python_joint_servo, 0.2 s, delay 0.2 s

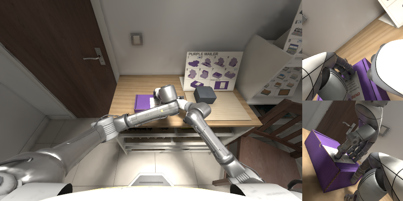R joints 7 25 -25 117 32 -48 -5, 586 -131 860, 32 27 -91, 69 58 42, 15, tips 15 29 134, 16 73 136, 7 47 80, -11 43 71. L joints 44 6 -60 95 1 -104 75, 601 -57 899, 3 10 -99, -99 -16 -4, 64, tips 12 -12 134, 26 -96 136, 7 -90 135, -11 -90 131. Torso joints 777. Base. Head 0 50. Camera 131 -1 1472, 64 0 -77, 0 -100 0
right.servo_j([0.118, 0.437, -0.430, 2.041, 0.555, -0.837, -0.084])
right.gripper.move(0.015)
right.move_thumb(0.015, 0.029, 0.134)
right.move_index(0.016, 0.073, 0.136)
right.move_middle(0.007, 0.047, 0.080)
right.move_ring(-0.011, 0.043, 0.071)
left.servo_j([0.763, 0.100, -1.042, 1.650, 0.011, -1.821, 1.309])
left.gripper.move(0.064)
left.move_thumb(0.012, -0.012, 0.134)
left.move_index(0.026, -0.096, 0.136)
left.move_middle(0.007, -0.090, 0.135)
left.move_ring(-0.011, -0.090, 0.131)
torso.move(0.777)
base.move(0.000, 0.000, 0.000)
head.move(0.002, 0.871)

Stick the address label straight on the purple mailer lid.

right.servo_j([0.093, 0.537, -0.334, 2.192, 0.633, -0.930, -0.034])
right.gripper.move(0.018)
right.move_thumb(0.015, 0.027, 0.134)
right.move_index(0.016, 0.074, 0.135)
left.servo_j([0.734, 0.256, -1.015, 1.891, 0.029, -1.802, 1.226])
left.gripper.move(0.060)
left.move_index(0.025, -0.089, 0.136)
left.move_ring(-0.011, -0.091, 0.131)
torso.move(0.776)
head.move(0.005, 0.870)
